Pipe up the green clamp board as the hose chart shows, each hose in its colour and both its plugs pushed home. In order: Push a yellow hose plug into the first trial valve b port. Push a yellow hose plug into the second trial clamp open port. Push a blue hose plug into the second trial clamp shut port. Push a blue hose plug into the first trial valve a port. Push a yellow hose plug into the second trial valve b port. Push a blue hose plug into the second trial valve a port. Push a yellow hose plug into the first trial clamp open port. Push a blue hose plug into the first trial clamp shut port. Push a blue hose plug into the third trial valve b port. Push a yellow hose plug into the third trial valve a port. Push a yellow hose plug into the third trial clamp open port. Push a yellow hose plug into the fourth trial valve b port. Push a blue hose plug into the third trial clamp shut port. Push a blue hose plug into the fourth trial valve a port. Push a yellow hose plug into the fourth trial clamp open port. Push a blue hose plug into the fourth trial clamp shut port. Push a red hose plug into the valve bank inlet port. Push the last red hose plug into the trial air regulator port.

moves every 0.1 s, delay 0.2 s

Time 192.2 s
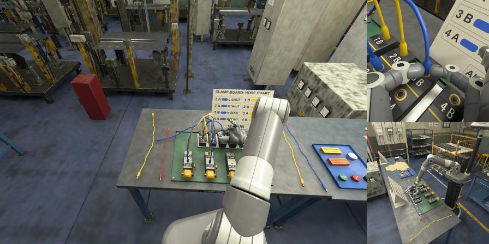C545 R568707428445540573577492563006t500482659i530595676m500511660r470600674e573591346 E487545

R497490503t500495500m500504500
R496486504t500492500i500509496m500510500r500507496
R497490503t500494499i500517491m500510500r500514491
Rt500498499i500522486m500507500r500518488
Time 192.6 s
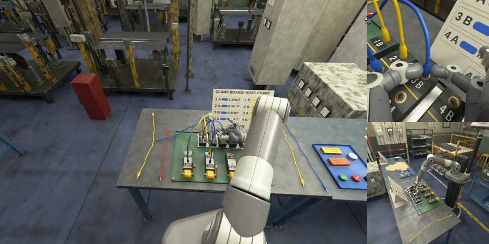C545 R567704429445540573577491563013t500478659i530595676m500515660r470601674e571588345 E487545

R501500500i500519487m500502500r500516488
Ri500513490
Ri500507494r500506495
Ri500504497r500504497
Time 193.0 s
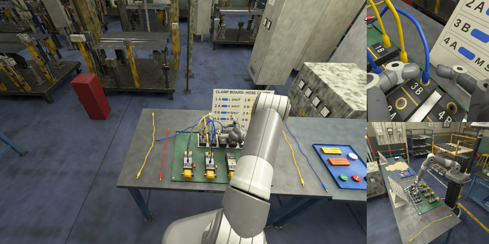C545 R566702429445540573577491563025t500475658i530619662m500523660r470620662e571587345 E487545

Rt500505500m500495500
R501500501i500502498r500501499
Rm500495500
Rt500503500m500495500
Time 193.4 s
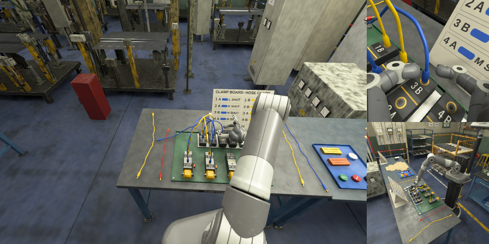C545 R566702430445540573577491563020t500477658i530624657m500520660r470623658e571588345 E487545

Rt500503500m500495500
Rt500503500m500495500
Rt500504500m500495500
Rt500499500m500495500
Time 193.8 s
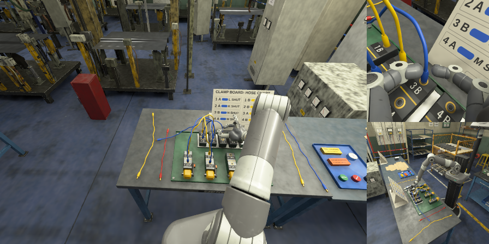C545 R567702430445540573577491563010t500481658i530625657m500514660r470623658e571588345 E487545

R501502500m500495500
R501504499t500503499i500499501m500496498r500501499
R501506499t500509496i500494505m500489493r500498502
R500507500t500514493i500493506m500483488r500494505
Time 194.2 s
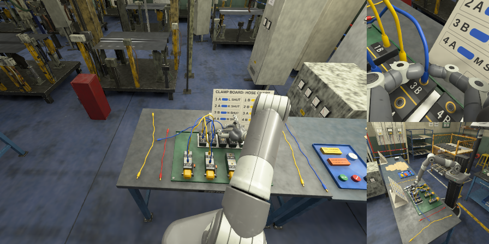C545 R567702430445540573577491563005t500481658i530625657m500510660r470623658e571588345 E487545

R500509500t500516491i500492506m500478485r500491507
R500511500t500517490i500492506m500476483r500491507
R500512500t500518489i500492506m500473481r500494504
R500510500t500519488i500492505m500472479r500497502
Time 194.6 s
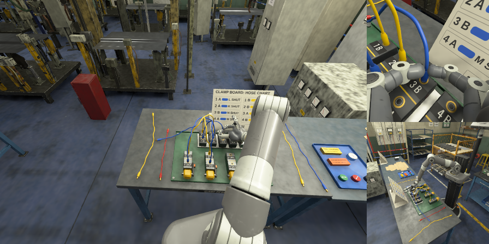C545 R567704430445540573577491563003t500483657i530617663m500509659r470613666e572590346 E487545

Ri500492505m500472480
Ri500492505
Ri500492505
Ri500492505
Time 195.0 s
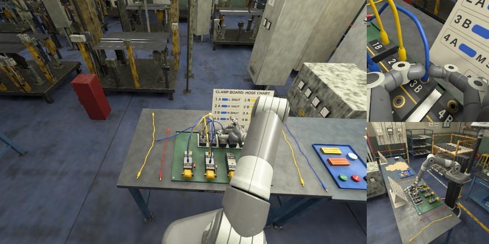C545 R567705430445540573577491563002t500484657i530607669m500509659r470606672e572590346 E487545

Ri500492504r500502498
hold
R500507500t500516490i500499500m500475483r500505496
R500504500t500506496i500513493m500490492r500510493
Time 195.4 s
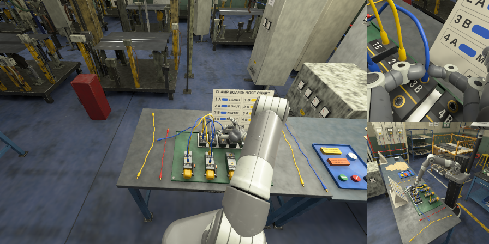C545 R567705430445540573577491563002t500484657i530598675m500509659r470604673e572590346 E487545

R502500498t500494501i500517490m500508500r500519486
R507496493t500490502i500521487m500515501r500517488
R513489487499500499500t500489503i500517487m500516502e500487495
R517479482497500498500t500493501i500512491m500510502r500505496
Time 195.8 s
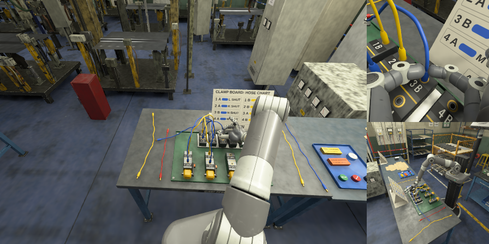C545 R567704429445541573577491563008t500481657i530610668m500512658r470612667e572589344 E487545

R518470479495500496500m500503501r500506495
R520463477493500494500t500500499
R518457478491500492500
R514453479489500491500
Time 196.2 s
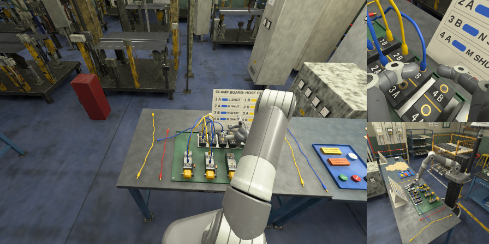C545 R575694421448547571578491563028t500473658i530624658m500525660r470622659e569575339 E487545

R509451481487500490500r500502498
R503450482486500489500
R494450484486499488500
R485451486486498488500
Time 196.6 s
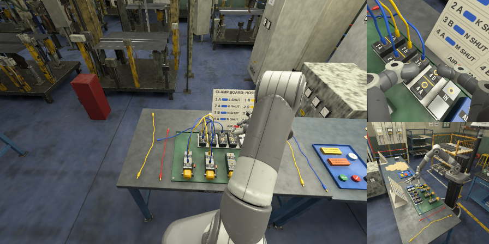C545 R581674411456565562577491563028t500474658i530625657m500525660r470623658e555553327 E487545

R475456489486498488500r500503497
R465462492487497488500
R457468495488496489500
R452474497489496490500
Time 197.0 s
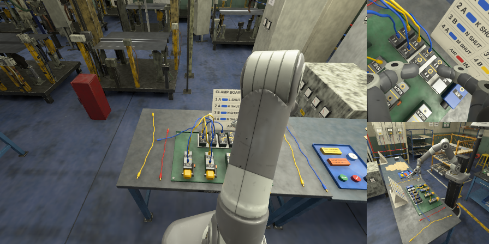C545 R573655405468583547574491566028t500474658i530625657m500525660r470623659e537539313 E487545

R449480499490497491500
R447484500491497492500e471495484
R446488500492497492500
R445491500493497493500
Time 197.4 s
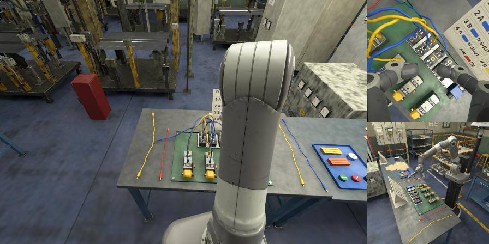C545 R552644403479592533570491571028t500474658i530625657m500525660r470622659e525534303 E487545

R445493500494498494500
R446496499495499494500
R446499499495499495500
R446501498495500496500
